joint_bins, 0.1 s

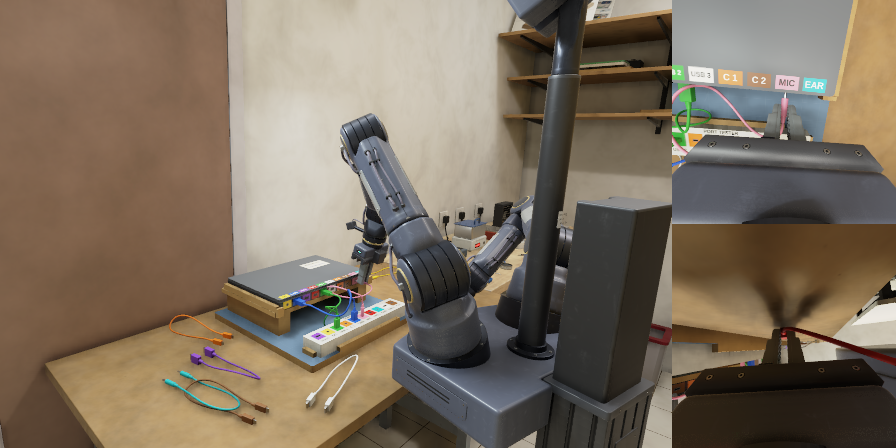R joints 44 71 35 134 -165 7 -130, 280 -1 18, 3 81 -59, -100 4 0, 9. L joints -20 47 8 98 -51 45 77, 501 35 112, 25 7 -97, 25 -97 0, 9. Torso joints 585. Base. Camera -485 773 543, 82 -53 -21, -54 -84 2

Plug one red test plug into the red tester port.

128 128 128 128 128 128 128 0 129 129 128 126 128 129 126 0 128 128 128 128
